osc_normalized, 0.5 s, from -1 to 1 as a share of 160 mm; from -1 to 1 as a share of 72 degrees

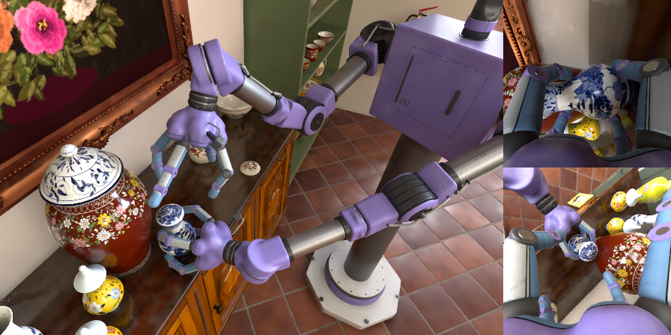R 805 -132 1195, 40 16 -90, 60 -79 12, 111, tips 0 -66 179, 145 0 159, 0 65 179, -146 0 158. L 859 -166 987, 49 -85 -21, -69 -23 -69, 99, tips 0 72 179, 50 0 179, 0 -47 179, -68 0 179. Camera 941 350 1701, -40 -60 -69, -84 55 0

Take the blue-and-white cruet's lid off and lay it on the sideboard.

[0.093, 0.171, 0.048, 0.081, 0.045, -0.201, -0.14, 0.000, 0.000, 0.000, 0.000, 0.000, 0.000, 0.000, 0.000, 0.000, 0.000, 0.000, 0.000, 0.000, 0.000, 0.000, 0.000, 0.000, 0.000, 0.20, 0.000, -0.179, -0.045, -0.235, -0.006, -0.122, 0.006, 0.217, -0.124, 0.255, 0.004, -0.089]
